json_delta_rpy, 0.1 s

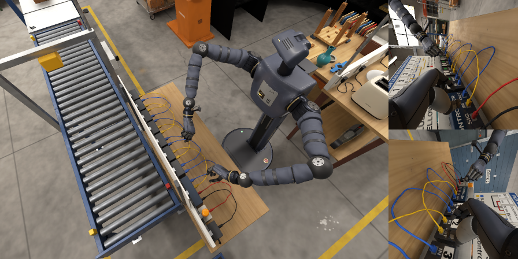R 644 -83 160, 65 6 -76, -5 100 4, 14, tips 15 26 124, 15 67 126, 6 43 73, -10 40 66, -21 39 59. L 641 203 160, 69 -14 -71, 13 99 -6, 14, tips 15 -26 125, 15 -67 126, 6 -43 74, -10 -40 66, -21 -40 59. Base. Camera 850 426 1227, -24 -43 -87, -86 51 -2

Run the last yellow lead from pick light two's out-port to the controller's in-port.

{"right": {"position": {"x": -14.0, "y": -2.4, "z": 10.3}}, "left": {"position": {"x": -13.8, "y": 2.4, "z": 10.5}}}
